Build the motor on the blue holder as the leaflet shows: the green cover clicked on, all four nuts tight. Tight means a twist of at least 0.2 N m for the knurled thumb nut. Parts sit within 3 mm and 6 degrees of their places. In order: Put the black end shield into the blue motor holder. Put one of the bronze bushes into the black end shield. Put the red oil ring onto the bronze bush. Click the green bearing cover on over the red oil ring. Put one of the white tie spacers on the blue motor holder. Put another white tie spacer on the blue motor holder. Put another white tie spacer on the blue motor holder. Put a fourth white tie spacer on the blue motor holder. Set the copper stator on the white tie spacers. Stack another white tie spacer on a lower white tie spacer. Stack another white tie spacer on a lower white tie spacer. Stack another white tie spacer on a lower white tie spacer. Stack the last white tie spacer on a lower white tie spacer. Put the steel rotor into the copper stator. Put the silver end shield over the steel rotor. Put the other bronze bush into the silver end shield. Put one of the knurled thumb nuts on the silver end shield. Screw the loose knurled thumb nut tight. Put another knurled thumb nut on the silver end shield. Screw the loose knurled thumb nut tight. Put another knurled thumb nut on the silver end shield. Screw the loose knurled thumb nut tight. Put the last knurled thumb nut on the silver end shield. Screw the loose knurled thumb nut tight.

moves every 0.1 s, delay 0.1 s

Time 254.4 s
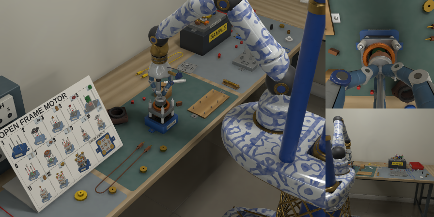C538 R499773626503600499407502462007t500490646i511506645m489506646e552658595

R501500501t497520488m525483481
R500501500t497520488
R500502500t497520488
R500502499t497520488
R500501499t497520488
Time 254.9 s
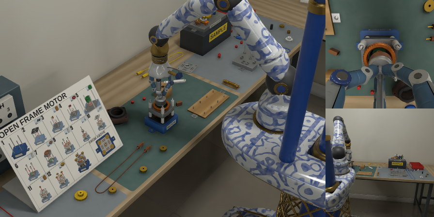C538 R499774627502600499407502462007t500490646i510506645m489506646e552658595

R501500500t497520488
R502499501t497520488
Rt497520488
R501498499t497520488
R501498499t497520488
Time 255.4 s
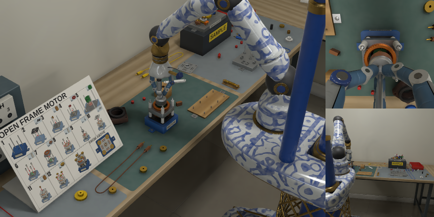C538 R499774627502600499407502462007t500490646i511506645m489506646e552658595

R501500500t497520488
R500501501t497520488
R500501500t497520488
R500502500t497520488
Rt497520488
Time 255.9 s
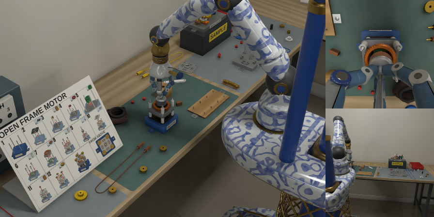C538 R499774627502600499407502462007t500490646i510506645m489506646e552658595

R501500499t497520488
Rt497520488
Rt497520488
Rt497520488
R500501500t497520488
R500502500t497520488
Rt497520488
R501500498t497520488
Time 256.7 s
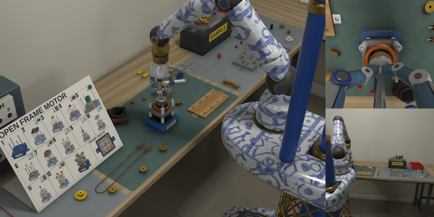C538 R500774627502600499407502462007t500490646i510506645m489506646e552658595

Rt497520488
Rt497520488
R500501501t497520488
R500502501t497520488
Rt497520488
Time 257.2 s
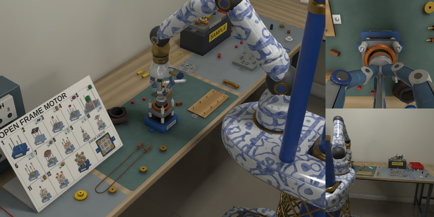C538 R500774627502600499407502462007t500490646i510506645m489506646e552658595

R501501498t497520488
R501500497t497520488
Rt497520488
R500499498t497520488
R499498498t497520488
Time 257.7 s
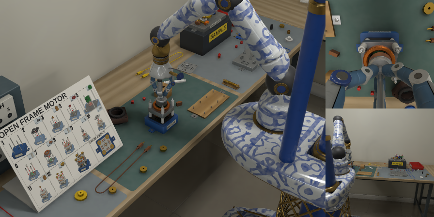C538 R500773626502600499407502462007t500490646i511506645m489506646e552657595

R499499500t497520488
R500498500t497520488
R499498499t497520488
R499499499t497520488
R500500500t497520488
